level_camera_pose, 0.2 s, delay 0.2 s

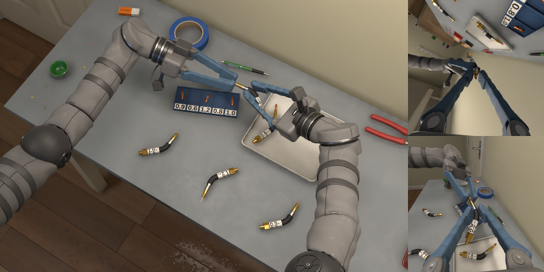R 86 1025 562, -66 35 67, 65 -18 74, 12. L 31 1021 588, 91 24 -34, 24 38 89, 13. Camera 1177, -3 92 40, 100 3 0
R521756390434535567565482574012 L508755397591524466524538589013

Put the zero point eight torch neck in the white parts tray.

R521756390434535567565482574000 L507755397591524465533511594003
